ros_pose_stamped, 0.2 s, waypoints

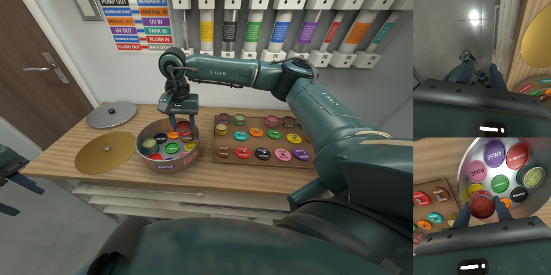R 472 -127 937, 0 0 -100, 48 88 0, 51. L 383 265 949, -1 0 -100, 71 -70 0, 36. Base. Head -26 44. Camera 103 -36 1251, 64 -31 -70, -44 -90 0
right_pose: {position: {x: 0.4719, y: -0.1265, z: 0.9365}, orientation: {x: 0.247, y: 0.969, z: -0.001, w: 0.001}}
right_gripper: {position: 0.0506}
left_pose: {position: {x: 0.3828, y: 0.2647, z: 0.9493}, orientation: {x: 0.923, y: 0.385, z: -0.003, w: 0.001}}
left_gripper: {position: 0.0356}
base: {forward: 0.0000, left: 0.0000, turn_left: 0.000}
head: {pan: -0.455, tilt: 0.772}

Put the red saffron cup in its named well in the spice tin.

right_pose: {position: {x: 0.4715, y: -0.0796, z: 0.9365}, orientation: {x: 0.326, y: 0.945, z: 0.003, w: 0.001}}
right_gripper: {position: 0.0412}
left_pose: {position: {x: 0.3827, y: 0.2648, z: 0.9497}, orientation: {x: 0.923, y: 0.385, z: -0.003, w: 0.001}}
base: {forward: -0.0001, left: 0.0000, turn_left: 0.000}
